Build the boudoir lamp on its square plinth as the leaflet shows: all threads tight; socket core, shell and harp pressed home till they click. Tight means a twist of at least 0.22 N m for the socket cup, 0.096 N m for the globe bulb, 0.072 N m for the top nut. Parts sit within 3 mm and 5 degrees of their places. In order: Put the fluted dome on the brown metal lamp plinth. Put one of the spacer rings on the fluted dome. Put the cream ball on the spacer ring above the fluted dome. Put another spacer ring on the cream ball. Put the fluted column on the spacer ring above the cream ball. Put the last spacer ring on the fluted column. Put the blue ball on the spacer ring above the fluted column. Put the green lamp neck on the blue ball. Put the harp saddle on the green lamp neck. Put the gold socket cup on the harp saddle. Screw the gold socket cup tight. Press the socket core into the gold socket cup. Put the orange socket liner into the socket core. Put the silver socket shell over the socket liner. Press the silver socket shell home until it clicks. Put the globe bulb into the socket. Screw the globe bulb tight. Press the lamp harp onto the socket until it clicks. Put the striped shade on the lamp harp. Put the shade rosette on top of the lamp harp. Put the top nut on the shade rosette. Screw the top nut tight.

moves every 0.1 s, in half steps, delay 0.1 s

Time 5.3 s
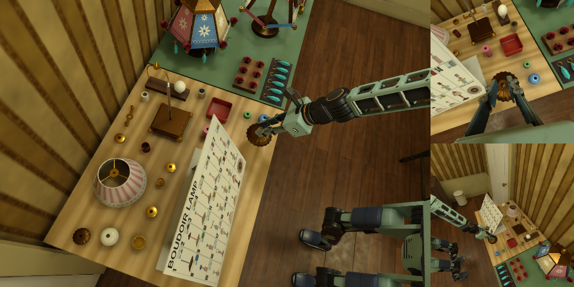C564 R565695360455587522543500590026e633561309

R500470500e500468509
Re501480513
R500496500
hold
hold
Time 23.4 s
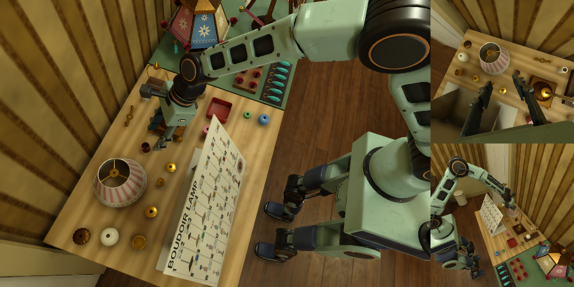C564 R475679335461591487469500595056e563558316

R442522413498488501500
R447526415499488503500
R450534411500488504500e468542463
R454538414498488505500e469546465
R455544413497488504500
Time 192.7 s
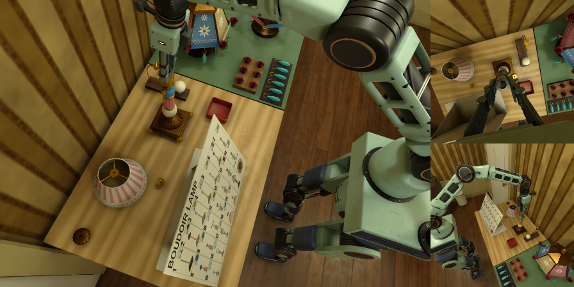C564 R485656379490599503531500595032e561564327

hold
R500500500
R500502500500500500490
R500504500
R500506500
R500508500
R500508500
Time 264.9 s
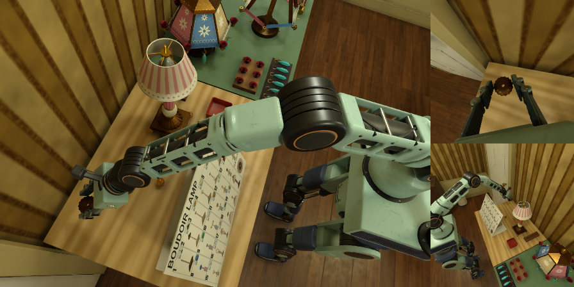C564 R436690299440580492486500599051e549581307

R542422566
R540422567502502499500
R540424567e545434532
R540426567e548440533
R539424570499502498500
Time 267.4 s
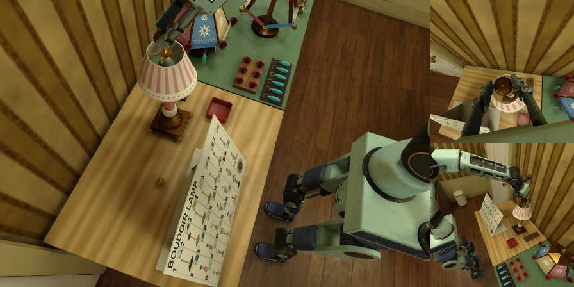C564 R486620379440580496493500600051e599539337

R499518503
R499532503
R499532503
R501522502
R500512500
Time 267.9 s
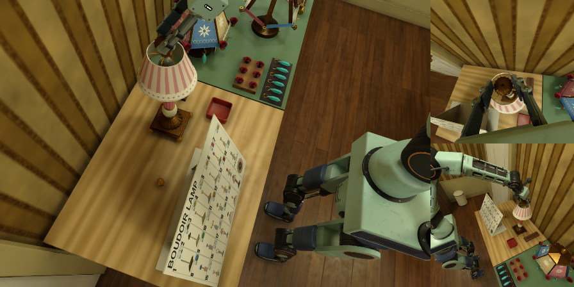C564 R485625380440580496493500600051e598540339

hold
hold
hold
R500510500
R500520500
R500522500
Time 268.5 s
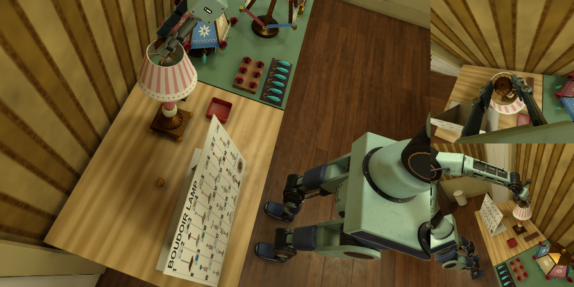C564 R485628380441580496493499600051e597541340

R500518500
R500510500
hold
hold
R500500500500498500510
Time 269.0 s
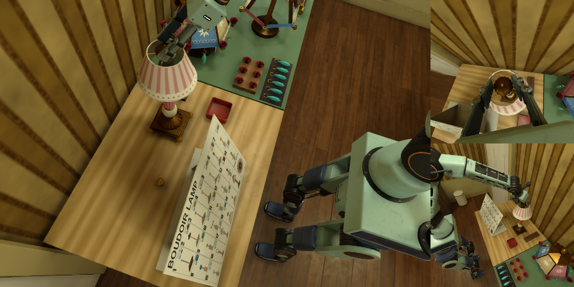C564 R485631380440580496493499600051e597542340

hold
hold
hold
R503492498
R511476499500502500500
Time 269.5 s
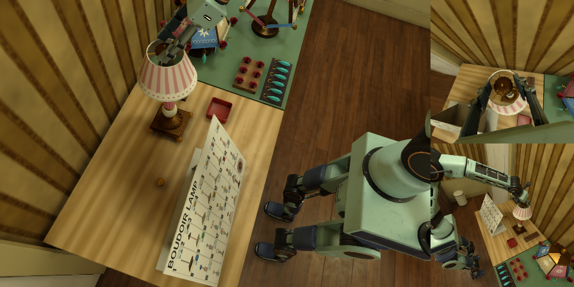C564 R486631380441580496492499600061e597541340

R516462484501508497497
R519454457500520491500
R518462430499528487496
R513478417501532486500
R507498414498534485500
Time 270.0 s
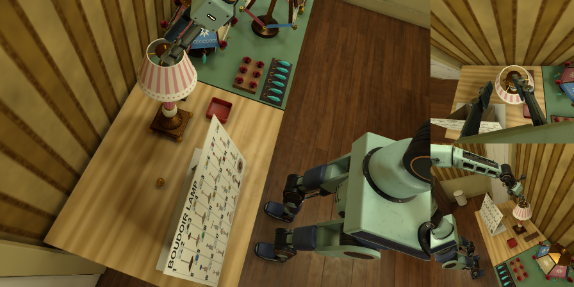C564 R490621366447585506511500599055e602534324

R503516411497536483500
R499536416496534484497
R493552422495534487500
R489568428494534485500
R486580439494534485500
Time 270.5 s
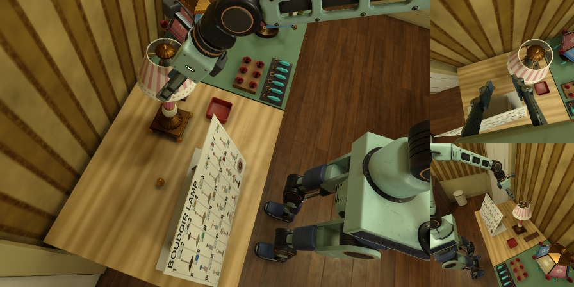C564 R489632343464592517542500591052e594535313

R482588448493532488497
R483596457493530488500
R482598464492530491500
R483598470493528492500
R484600472491526492497
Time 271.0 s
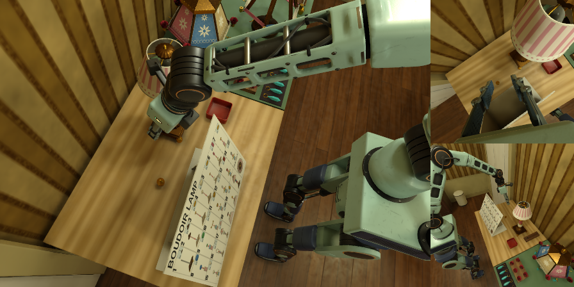C564 R484655333478596519564499577049e578544308

R482600476492526493500
R484600479492526493500
R488600479492524493500
R491600480491522496496
R491602480492522498500
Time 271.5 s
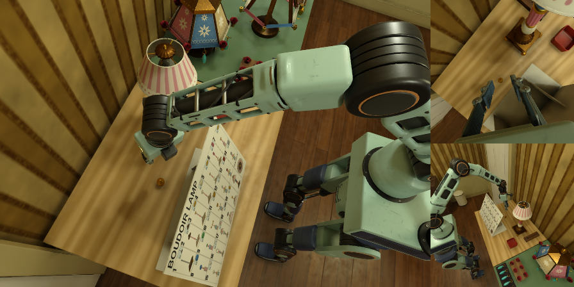C564 R480684326490598515581499559045e560562305

R494600478494522497500
R497594479494520497500
R499580482495518498497
R500560488496512500500
R501532493497506502500
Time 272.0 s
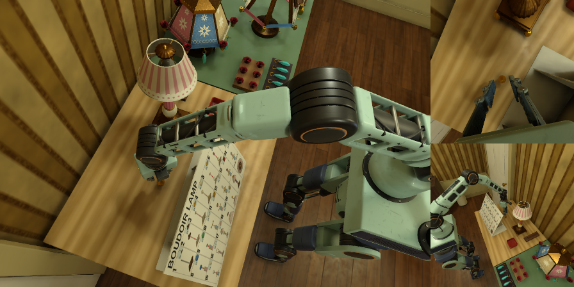C564 R479709321496599511591499542039e549581304

R503512498
R502502499500500500500
hold
hold
R497516499
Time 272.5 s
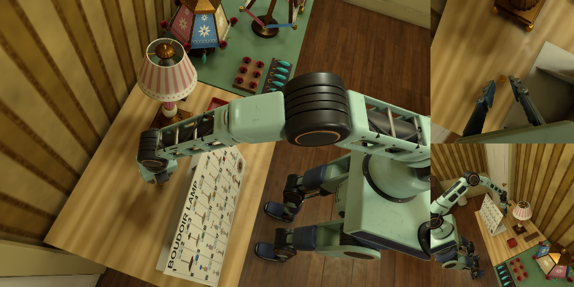C564 R480712320496599510591500540039e547583304

R497532499
R499544498
R499546498
R499540498
R500528500
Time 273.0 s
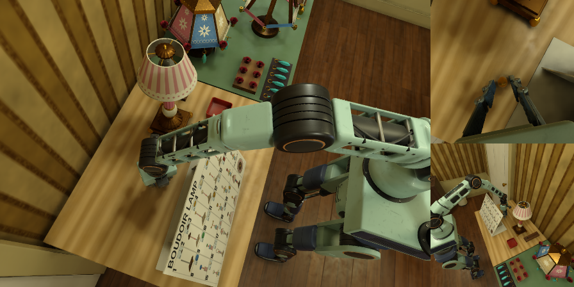C564 R479723320496599510591500540039e545591304

R500514500
hold
hold
R500500500500500500482
hold
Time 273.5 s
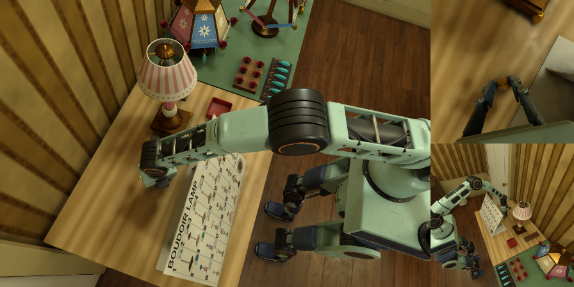C564 R479725320496599510591500540039e544593304

hold
hold
hold
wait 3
R500482500
R501460502
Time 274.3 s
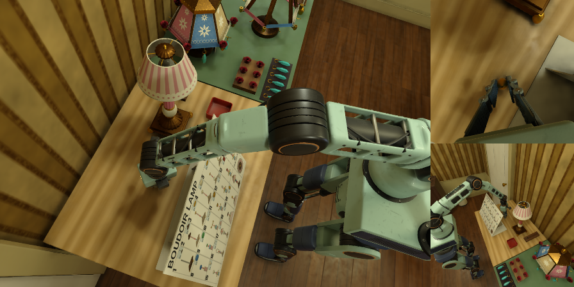C564 R479725320496599510591500540025e544593304

R501432506500496500500
R500414512499492498500
R500404516499488498500
R500398521499486498500
R501398522499486498500
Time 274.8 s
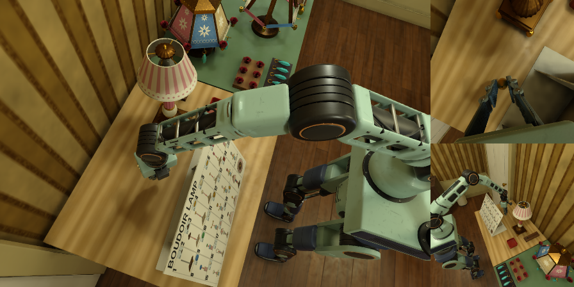C564 R479705322495599509589500546025e549579306

R501398522499486498500
R502398524500484500500
R502400524500484500500
R502398524500486500500
R501400527501486497500
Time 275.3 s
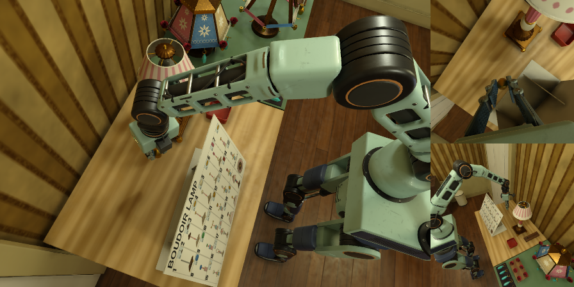C564 R480674329493599508581501559025e561560311

R502398529501484497500
R503400530499484498500
R503400533500484500500
R501402538500484500500
R504406544500484500500
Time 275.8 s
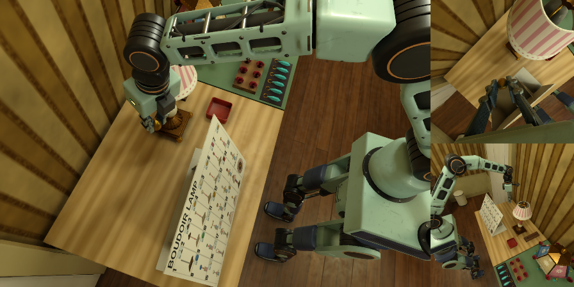C564 R480646338493599507571500571025e569552316

R504414553500482500500
R506418563500482500500
R506428572500482500500
R509442582500482500500
R509454589500482500500
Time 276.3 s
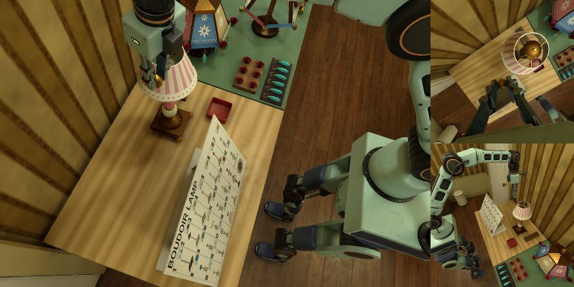C564 R482625353491599506559500581025e572551322

R507468595500482500500
R509484589500484500500
R507494570500488500500
R503498546502492499500
R501500522
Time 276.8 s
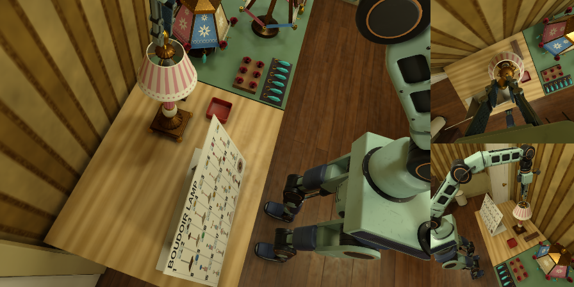C564 R485617377491599504545501589025e569559336

R499500507
R501498502501500502500
hold
hold
R499514498
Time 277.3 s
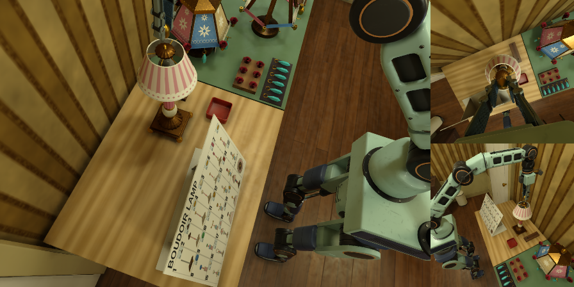C564 R485617379490599505544500590025e570559336

R499526498
R498530501
R498530501
R500526500
R500516500
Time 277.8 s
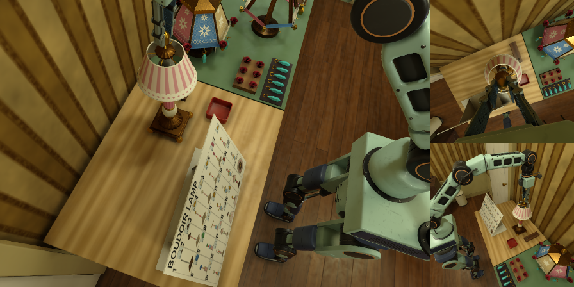C564 R485624379491599505544500590025e570559336

hold
hold
hold
R500504500
R500508500
hold
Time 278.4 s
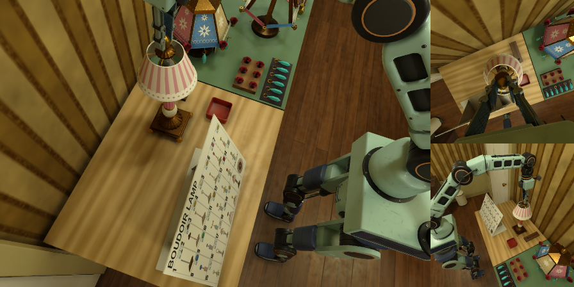C564 R485626379490599505544500590025e570558336

R500502500
hold
R500502500
R500502500500500500510
hold
hold
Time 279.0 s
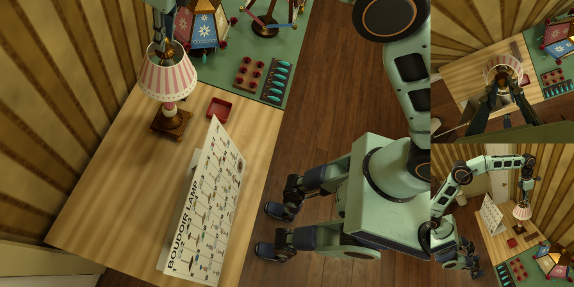C564 R485627379490599505544500590030e570558336

hold
R500500500499500498500
R498498501497500495500
R498498501494500490500
R498498501495500487500
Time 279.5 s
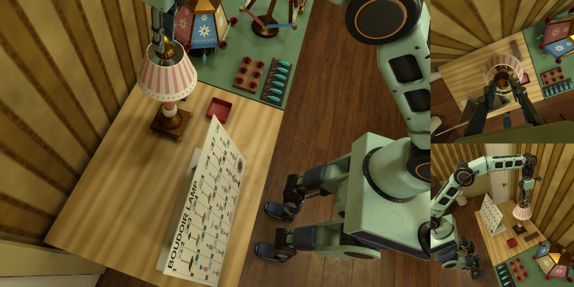C564 R484626379494600503544500590035e567563338

R500500500496500489500
R499500498496500493500
hold
hold
hold
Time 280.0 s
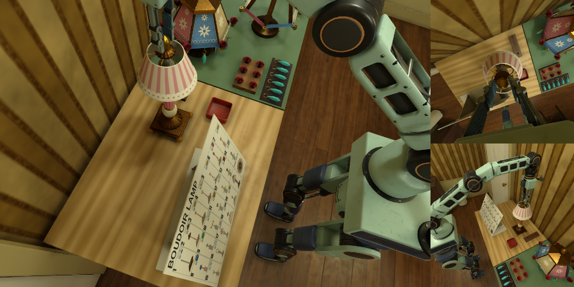C564 R484626379500600500544500590035e562571340

R500500500500454500500
R500500500500408500500
R501500502500392500500
R500500500498392501500
R500500500498392501500
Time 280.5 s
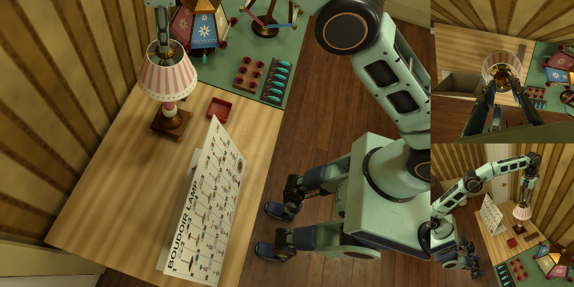C564 R484626379500600500470500595035e562571341

R500502500500392500500
R500500500500392500500
R499500498500392500500
R500500500500392500500
R500500500500392500500
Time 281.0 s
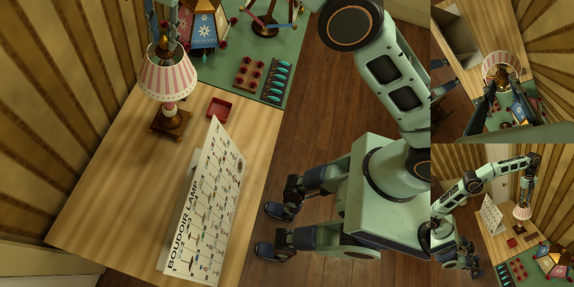C564 R484626379500600500403500524035e563571343

R500500500497390499500
R500502500497392499500
R500502500500392500500
R500500500500400500500
R500498500500440500500
